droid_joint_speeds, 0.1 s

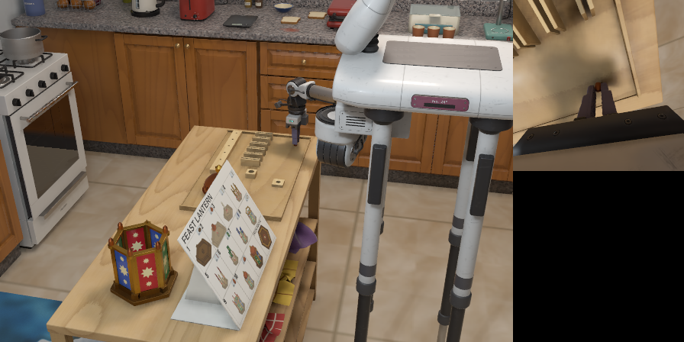R joints 106 87 -94 76 -92 85 -21, 468 -562 32, 1 1 -100, -15 -99 -1, 11. Torso joints 669. Base. Camera 53 1685 1181, 22 -84 -49, -97 -24 -2

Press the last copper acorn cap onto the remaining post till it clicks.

[0.09, 0.09, 0.05, 0.41, 0.05, 0.07, 0.31, 1.00, 0.000, 0.000, 0.000, 0.00]
